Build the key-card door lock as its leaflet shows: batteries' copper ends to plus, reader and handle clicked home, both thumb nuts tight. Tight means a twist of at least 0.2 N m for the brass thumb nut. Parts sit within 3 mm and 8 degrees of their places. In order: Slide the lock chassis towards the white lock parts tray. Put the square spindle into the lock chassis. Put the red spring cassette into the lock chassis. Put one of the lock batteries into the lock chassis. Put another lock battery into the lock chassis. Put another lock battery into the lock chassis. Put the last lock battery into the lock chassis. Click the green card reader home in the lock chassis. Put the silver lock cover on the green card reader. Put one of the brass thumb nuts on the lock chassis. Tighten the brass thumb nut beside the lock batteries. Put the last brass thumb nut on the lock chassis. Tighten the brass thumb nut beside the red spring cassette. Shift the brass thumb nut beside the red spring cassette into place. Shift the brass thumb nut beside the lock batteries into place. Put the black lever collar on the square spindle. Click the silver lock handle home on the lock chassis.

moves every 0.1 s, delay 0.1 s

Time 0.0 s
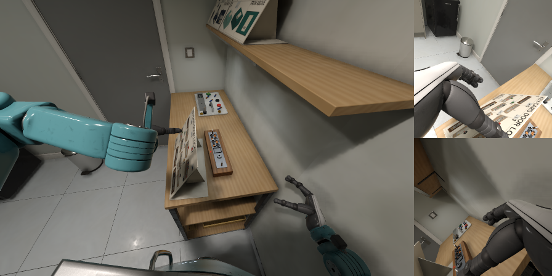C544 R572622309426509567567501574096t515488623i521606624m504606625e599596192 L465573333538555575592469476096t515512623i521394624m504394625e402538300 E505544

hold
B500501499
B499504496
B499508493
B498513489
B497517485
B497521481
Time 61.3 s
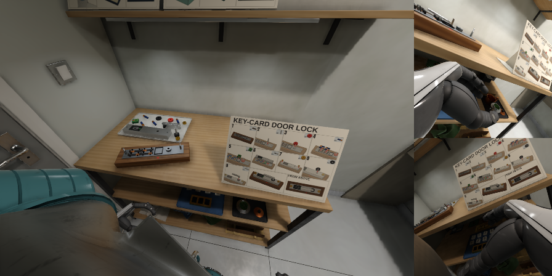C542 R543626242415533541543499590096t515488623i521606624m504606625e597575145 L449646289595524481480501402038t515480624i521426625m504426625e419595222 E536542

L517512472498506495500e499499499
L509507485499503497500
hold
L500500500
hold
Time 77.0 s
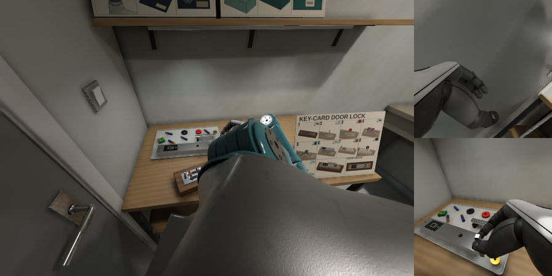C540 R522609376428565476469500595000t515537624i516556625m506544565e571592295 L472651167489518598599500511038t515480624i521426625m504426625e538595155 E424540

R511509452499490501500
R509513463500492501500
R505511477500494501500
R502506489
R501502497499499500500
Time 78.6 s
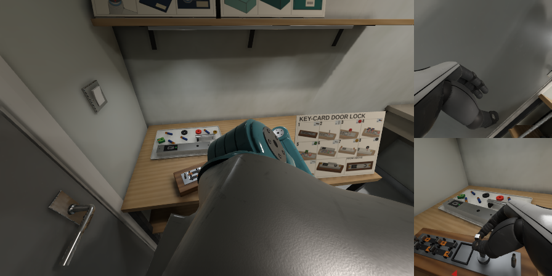C540 R526617360431565467459504591000t515537624i516556625m506544563e571593283 L472651167489517598599500511038t515480624i521426625m504426625e538595155 E424540

R500505500
R500505500
R500505500
R500504500
R500503500
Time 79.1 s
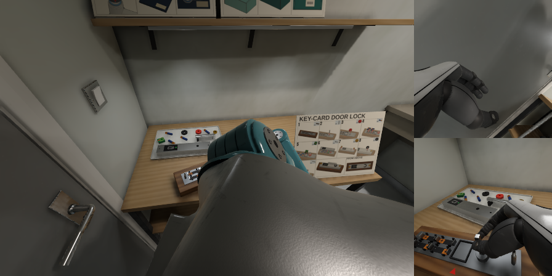C540 R526619360431564467459503591000t515537624i516556625m506544563e570593283 L472651167489518598599500511038t515480624i521426625m504426625e538595155 E424540

hold
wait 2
Rt502506498i501494498
R501501500t501500500i500499500
Rt500499500i500501500
R501498500t500499500i500502500
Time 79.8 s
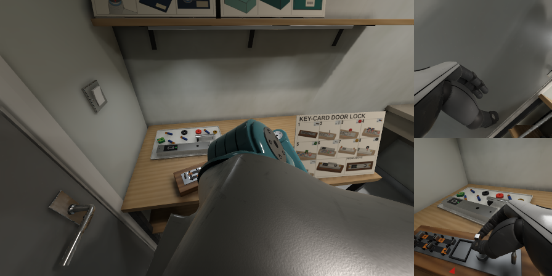C540 R526619360431565467459503591000t516536624i516557625m506544563e570594283 L472651167489517598599500511038t515480624i521426625m504426625e538595155 E424540

R504491502t500498500i500502500
R507484506t500497500i500503500
R503482518501503499500t500492500i499508500m500500503
R495483531501506498500t500487500i499514500m500499504
R483489544502509496500t500483500i499518500m500498506
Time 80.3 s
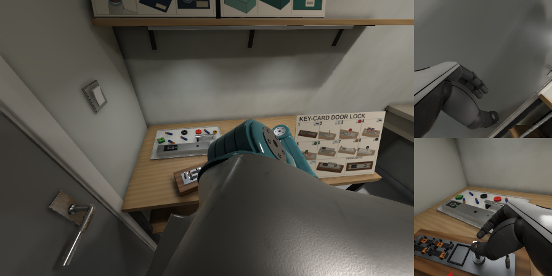C540 R527613365431566469462503592008t515531625i516562625m506544565e572591289 L472651167489517598599501511038t515480624i521426625m504426625e538595155 E424540

R475495552503510495500t500485500i500515500m500500507
R470497557503512495500m500500506
R469498558502512495500i500504500m500501505
R469499558502513494500
R469502557503513494500
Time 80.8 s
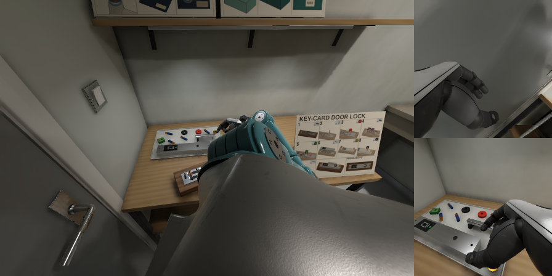C540 R514611393433572484480503598033t515514625i515580625m506543573e568590311 L472651167489517598599500511038t515480624i521426625m504426625e538595155 E424540

R469506557503514494500
R470512556502514494500
R472521553501514493500
R475529547501514493500
R482532534501512495500
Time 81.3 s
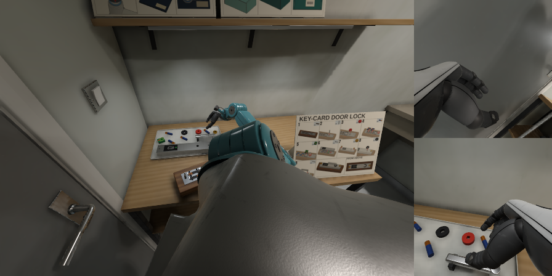C540 R499618422439579501503502600033t515514625i515580625m506544574e553589332 L472651167489517598599500511038t515480624i521426625m504426625e538595155 E424540

R489530520501508496500
R495519509501505498500
R498507503501502499500
hold
hold
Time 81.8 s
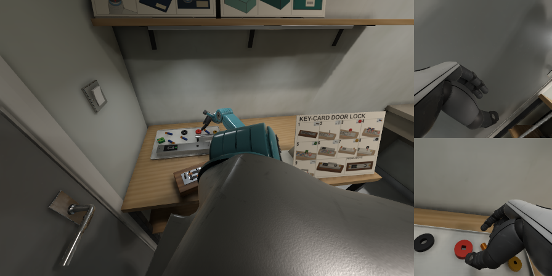C540 R494627430443582508513500599033t515514625i515580625m506544574e547590335 L472651167489517598599500511038t515480624i521426625m504426625e538595155 E424540

R492509501
R485517501
R484520502
R488519501
R491517501
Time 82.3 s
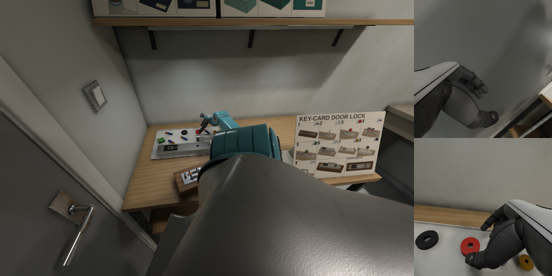C540 R489634430443582508513500599033t515514625i515580625m506544574e542592336 L472651167489518598599500511038t515480624i521426625m504426625e538595155 E424540

R493516501
R496510501
hold
hold
Rt499504500i500497500
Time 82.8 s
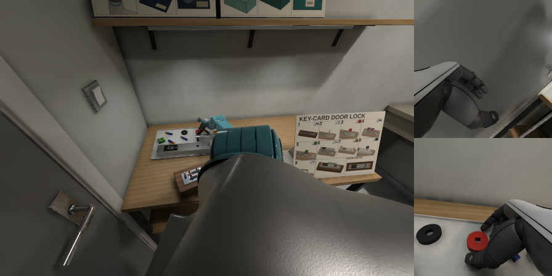C540 R487639431443582508513500599033t516514625i515580625m506544574e539593336 L472651167489517598599500511038t515480624i521426625m504426625e538595155 E424540

Rt499506500i500495500
Ri500495500
Rt499505500i500495500
Rt499504500i500495500
Rt499505500i500495500
Ri500494500
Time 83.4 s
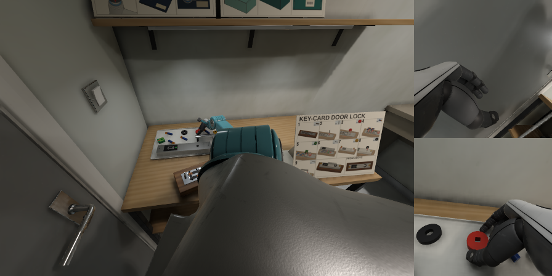C540 R487639431443582508513500599024t516519625i515573626m506544574e539593336 L472651167489517598599500511038t515480624i521426625m504426625e538595155 E424540

Rt499501500i500499500
Rt499505499i500494499m500500499
R499502500t500511498i501490498m500500497
R499500500t500514497i502486497
R500492500m500500497
R501481499m500500497
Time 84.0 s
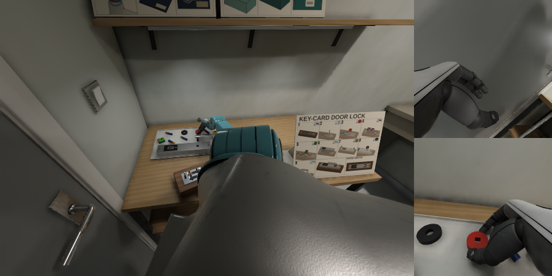C540 R487638431443582507513500599021t516521625i516571626m506544571e539593336 L472651167489518598599500511038t515480624i521426625m504426625e538595155 E424540

R503467496500499500500t500508498i501492498m500500497
R505458490500498500500t500507499i500493499m500500497
R510452481500496500500i500492499m500500497
R515451472500495500500t500509498i500491498m500500497
R521458462500494500500t500511498i501489497m500500497
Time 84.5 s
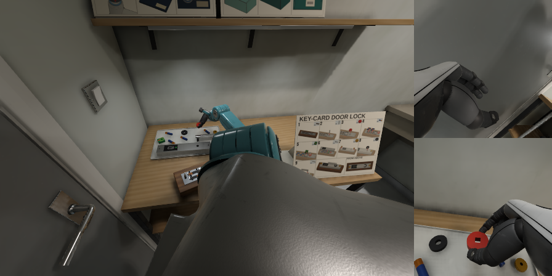C540 R492614421443582505508499600021t516521624i515571626m506544566e550590333 L472651167489518598599500511038t515480624i521426625m504426625e538595155 E424540

R525469453500493500500t501512498i502488497m500500497
R528481448499493501500t501514497i502487497m500501498
R529488446499494501500t501515497i502486497m500501498
R530495444499494500500
R531499443499494500500e528497446
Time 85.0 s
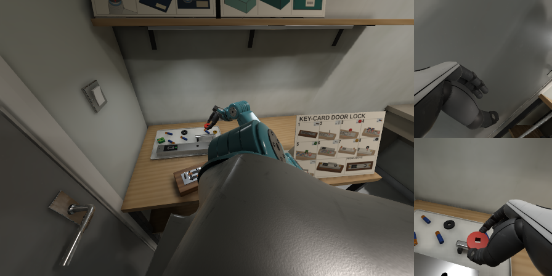C540 R505606397443582500499499600021t516521624i515570625m506545563e566591312 L472651167489518598599500511038t515480624i521426625m504426625e538595155 E424540

R531501444499494500500
R530502444500494501500
R530505445500493501500
R529508447499494500500
R524511456499495500500e509481450
